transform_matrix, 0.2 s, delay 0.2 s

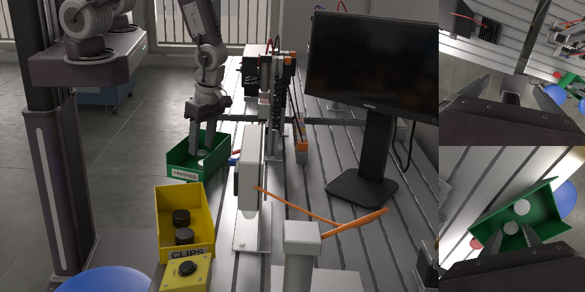R 364 -290 47, -12 9 -99, -64 -77 0, 53. L 400 110 306, 0 0 -100, 0 -100 0, 110. Camera 427 -1397 569, -1 91 -43, 100 1 0
right matrix: 0.761 -0.638 -0.119 0.364 -0.631 -0.770 0.094 -0.290 -0.152 0.004 -0.988 0.047; gripper: 0.053
left matrix: 1.000 0.001 -0.001 0.400 0.001 -1.000 0.000 0.110 -0.001 0.000 -1.000 0.306; gripper: 0.110

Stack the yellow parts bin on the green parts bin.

right matrix: 0.669 -0.739 -0.076 0.350 -0.738 -0.673 0.048 -0.357 -0.086 0.024 -0.996 0.105; gripper: 0.049
left matrix: 1.000 0.001 0.000 0.399 0.001 -1.000 -0.001 0.111 0.000 0.001 -1.000 0.306
